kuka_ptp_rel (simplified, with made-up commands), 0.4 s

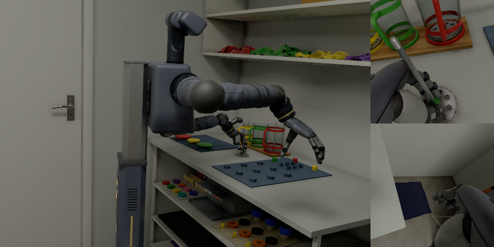R joints 69 101 -68 133 -120 73 -111, 398 -440 241, 0 0 -100, 87 -50 0, 96, tips 15 -12 123, 21 106 124, 4 106 125, -13 107 122, -28 104 102. L joints 3 35 5 98 26 -62 46, 542 421 29, 21 -27 -94, -80 -60 -1, 8, tips 15 -35 124, 23 -58 124, 6 -59 125, -10 -41 57, -22 -41 52. Torso joints 721. Base. Camera -263 -1557 565, 23 96 -19, 97 -22 5

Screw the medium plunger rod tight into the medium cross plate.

R: PTP_REL {A1 0.02, A2 0.03, A3 0.02, A4 0.05, A5 0.02, A6 0.03, A7 0.01}
L: PTP_REL {A1 7.65, A2 10.81, A3 -7.77, A4 -15.91, A5 41.28, A6 3.96, A7 -47.94}
L: GRIP(0.0)
L: SET_thumb({thumb_x -1.0, thumb_y 2.7, thumb_z 1.2})
L: SET_middle({middle_x 0.1, middle_y -0.9, middle_z 0.2})
L: SET_ring({ring_x 0.1, ring_y -2.0, ring_z -0.8})
L: SET_little({little_x -0.4, little_y -1.0, little_z -0.7})
